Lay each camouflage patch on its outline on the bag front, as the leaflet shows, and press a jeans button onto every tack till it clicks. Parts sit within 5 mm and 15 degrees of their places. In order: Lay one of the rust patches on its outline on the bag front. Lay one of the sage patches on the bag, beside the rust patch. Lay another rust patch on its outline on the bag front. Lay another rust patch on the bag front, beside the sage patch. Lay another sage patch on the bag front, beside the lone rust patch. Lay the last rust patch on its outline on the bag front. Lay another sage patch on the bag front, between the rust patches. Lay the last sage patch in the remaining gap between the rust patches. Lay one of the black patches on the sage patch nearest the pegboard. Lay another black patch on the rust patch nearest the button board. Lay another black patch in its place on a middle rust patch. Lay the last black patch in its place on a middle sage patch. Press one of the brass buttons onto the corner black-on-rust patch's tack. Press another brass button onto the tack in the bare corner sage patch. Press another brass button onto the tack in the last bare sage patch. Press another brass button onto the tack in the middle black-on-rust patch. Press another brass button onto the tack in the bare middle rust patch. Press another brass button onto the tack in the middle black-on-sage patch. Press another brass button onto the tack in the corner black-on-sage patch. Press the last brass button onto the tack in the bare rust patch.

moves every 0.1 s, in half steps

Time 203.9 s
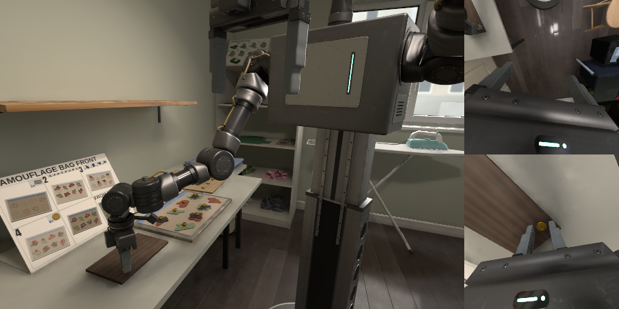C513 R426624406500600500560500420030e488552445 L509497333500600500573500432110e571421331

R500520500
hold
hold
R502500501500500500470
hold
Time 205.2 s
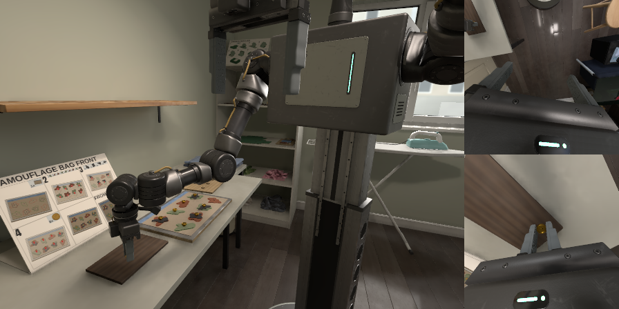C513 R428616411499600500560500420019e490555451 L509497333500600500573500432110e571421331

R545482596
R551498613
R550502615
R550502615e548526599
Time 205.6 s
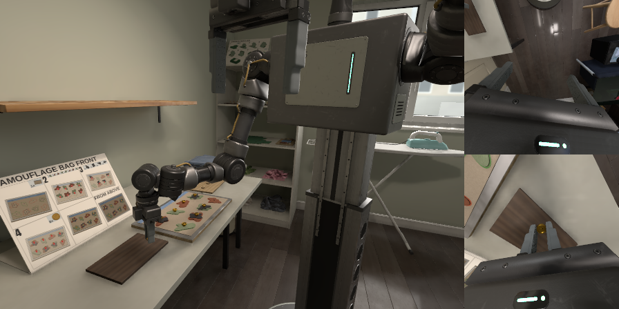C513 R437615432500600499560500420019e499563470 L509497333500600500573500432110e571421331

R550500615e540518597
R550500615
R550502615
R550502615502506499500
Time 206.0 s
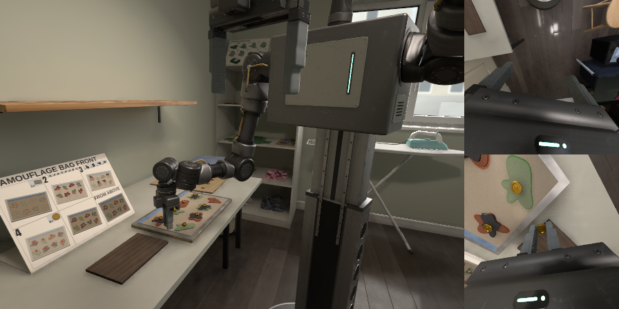C513 R447616454500600499560500420019e509566488 L509497333500600500573500432110e571421331

R550502615502510501500
R551500613500514500500
R551500611500516500500
R549500612502516499500
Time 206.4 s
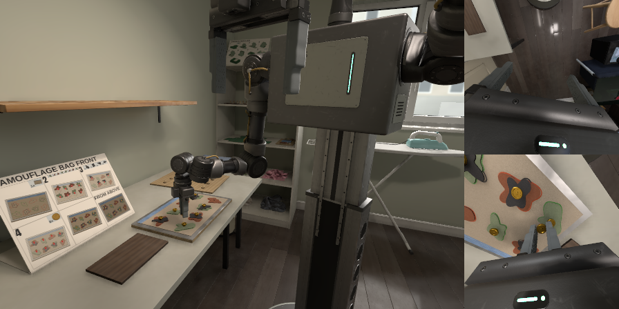C513 R457615476500600499552499415019e523566499 L509497333500600500573500432110e571421331

R549502612502516499500
R549502612500516500500
R550502615500518500500
R552500615502518501500
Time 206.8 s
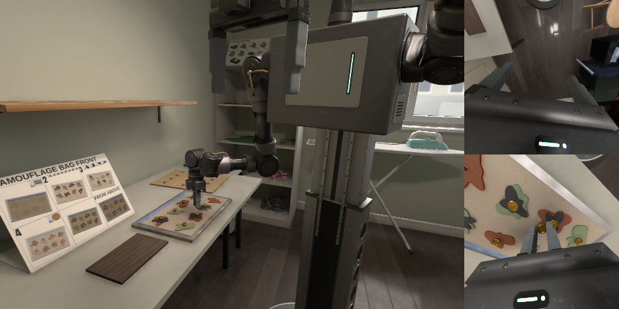C513 R466615498500600499542499409019e537565501 L509497333500600500573500432110e571421331

R551500613502516499500
R549502612502514499500e529496494
R547504610502514499500e515498490
R544508600502510501500e506502487
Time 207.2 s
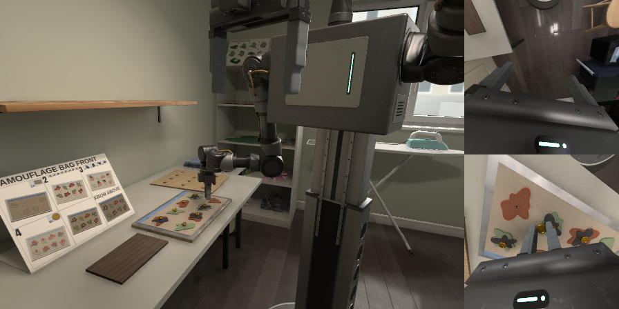C513 R475616519500600500533500406019e543565499 L509497333500600500573500432110e571421331

R539510586e496504484
R528508562e493504490
R516506538e493502496
R507504519e496500499
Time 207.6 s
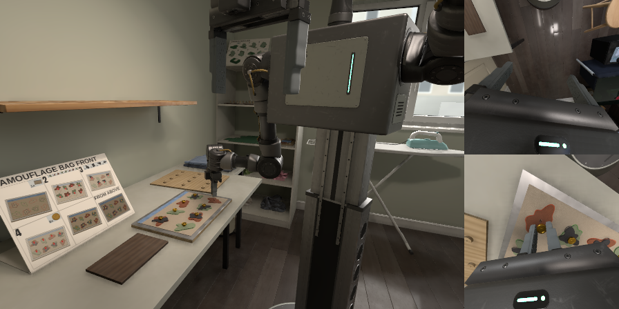C513 R480617531500600500532500405019e542565497 L509497333500600500573500432110e571421331

Re498500499
hold
hold
hold
R501512498
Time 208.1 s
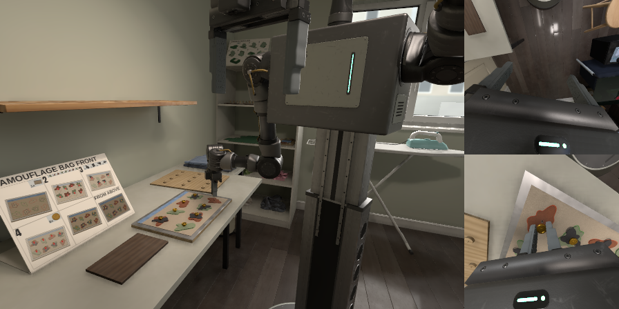C513 R480617531500600500532500405019e542566497 L509497333500600500573500432110e571421331

R501522498
R499528498
R498526499
R500526500
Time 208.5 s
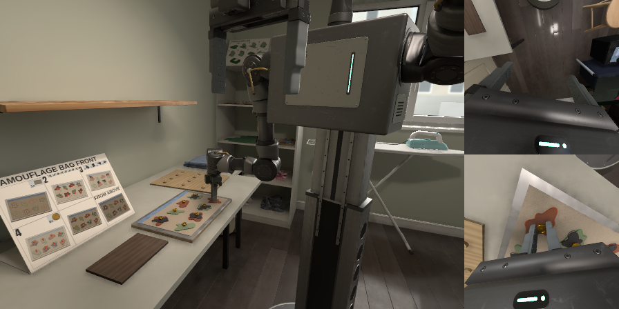C513 R480622531500600500532500405019e538567491 L509497333500600500573500431110e571421331

R502524501
R500518500
R500514500
R498502499
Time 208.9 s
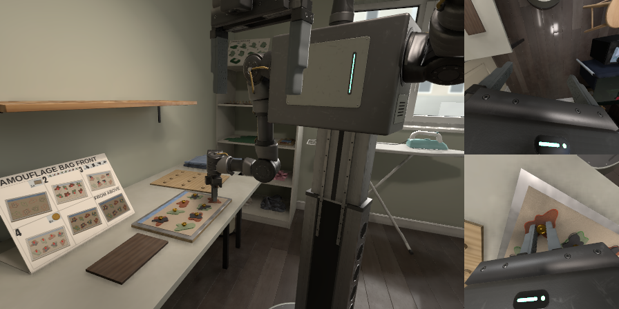C513 R481623531499600500532501405019e536567488 L509497333500600500573500432110e571421331

R498492499
R498490499
hold
R498490499500500500500
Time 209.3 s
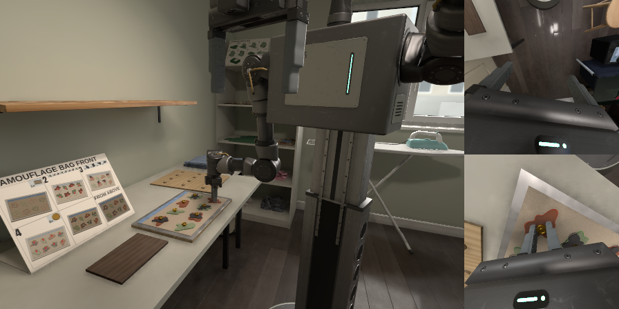C513 R481623531500600500532500405019e538567490 L509497333500600500573500431110e571421331

hold
hold
hold
R498490499499500502511
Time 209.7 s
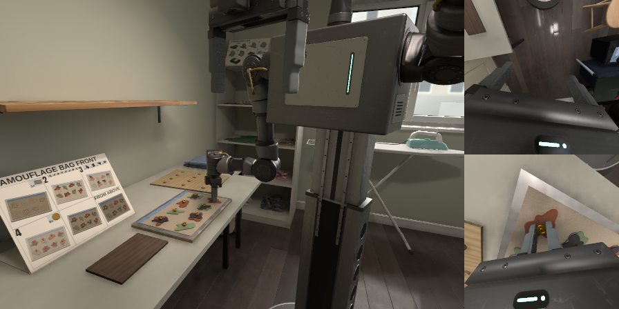C513 R481623531501600500532500405019e538567490 L509497333500600500573500432110e571421331

hold
hold
R502494501
R502494501
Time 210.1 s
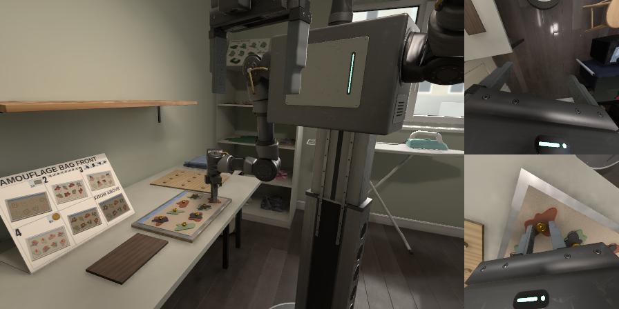C513 R480622531500600500532500405030e538567491 L509497333500600500573500432110e571421331

R500482500
R499462502500500500530
R499440502
R502426501
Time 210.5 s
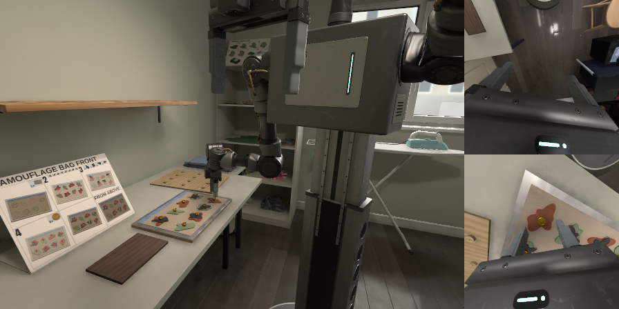C513 R480614531500600500532500405060e542565498 L509497333500600500573500432110e571421331

R502424499e533474580
R501436498e521478564
R500456500e511484543
R500474500e505492520
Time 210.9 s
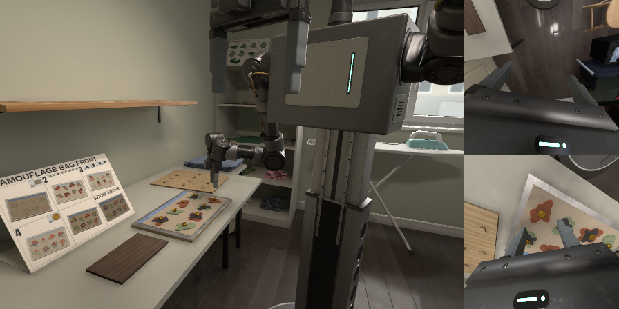C513 R480603531500600500532500405060e547561511 L509497333500600500573500432110e571421331

Re502498509
hold
hold
hold
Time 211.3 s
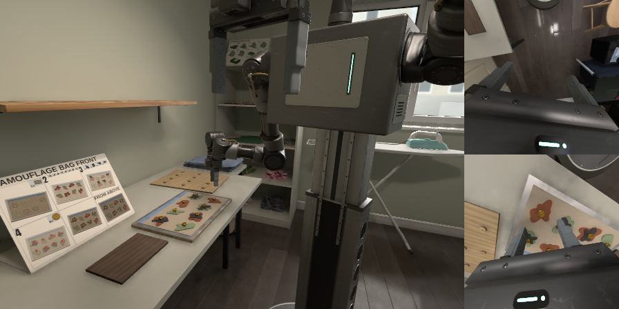C513 R481602531500600500532500405060e547561512 L509497333500600500573500432110e571421331

hold
hold
hold
hold
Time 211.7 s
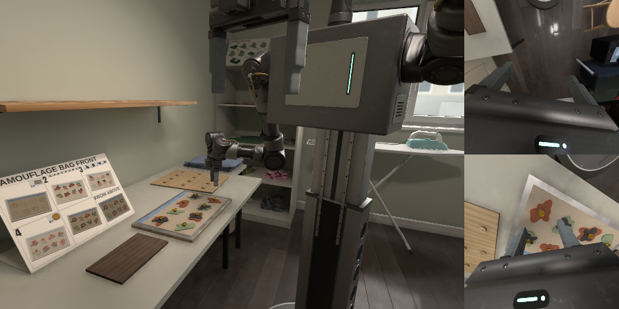C513 R481602531500600500532500405060e547561512 L509497333500600500573500432110e571421331

hold
hold
hold
hold
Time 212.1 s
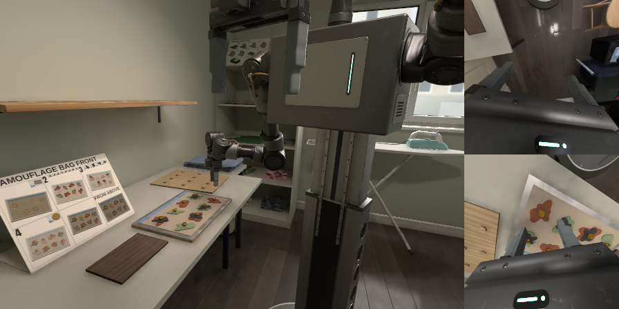C513 R481602531500600500532500405060e547561512 L509497333500600500573500432110e571421331

done
